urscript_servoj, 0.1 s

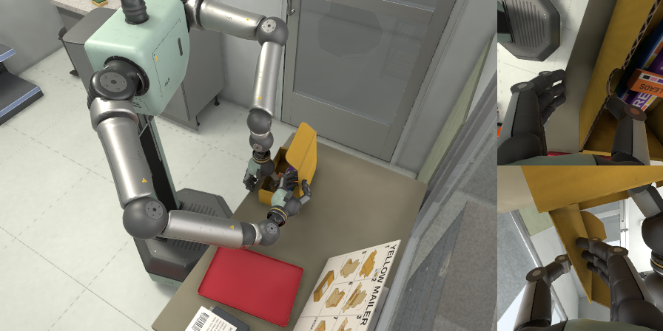R joints 64 54 -105 84 18 45 -14, 580 -128 980, 23 97 -10, -96 25 14, 4, tips 0 -13 142, 23 3 143, 0 10 144, -23 17 145. L joints 93 -9 -122 86 -58 4 8, 441 -87 859, 1 -1 -100, 100 5 1, 44, tips 0 31 144, 23 -30 146, 0 -30 146, -23 -30 147. Torso joints 800. Base. Camera 645 -867 1934, -20 61 -77, 96 28 -3
servoj([1.1139, 0.9465, -1.8402, 1.4714, 0.3107, 0.7840, -0.2524]) # right
rq_move(246) # right
set_thumb([0.000, -0.013, 0.142]) # right
set_index([0.023, 0.003, 0.143]) # right
set_middle([0.000, 0.010, 0.144]) # right
set_ring([-0.023, 0.017, 0.145]) # right
servoj([1.6210, -0.1506, -2.1250, 1.5028, -1.0064, 0.0766, 0.1393]) # left
rq_move(167) # left
set_thumb([0.000, 0.031, 0.144]) # left
set_index([0.023, -0.030, 0.146]) # left
set_middle([0.000, -0.030, 0.146]) # left
set_ring([-0.023, -0.030, 0.147]) # left
set_torso([0.800])
set_base([0.000, 0.000, 0.0000])

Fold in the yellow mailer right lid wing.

servoj([1.1154, 0.9507, -1.8415, 1.4798, 0.3103, 0.7804, -0.2533]) # right
rq_move(247) # right
set_thumb([0.000, -0.013, 0.141]) # right
set_index([0.023, 0.004, 0.143]) # right
set_middle([0.000, 0.011, 0.144]) # right
set_ring([-0.023, 0.018, 0.145]) # right
servoj([1.6600, -0.1296, -2.1065, 1.5188, -1.0137, 0.1469, 0.1289]) # left
rq_move(139) # left
set_thumb([0.000, 0.045, 0.147]) # left
set_ring([-0.023, -0.031, 0.147]) # left
set_base([0.000, 0.000, -0.0003])
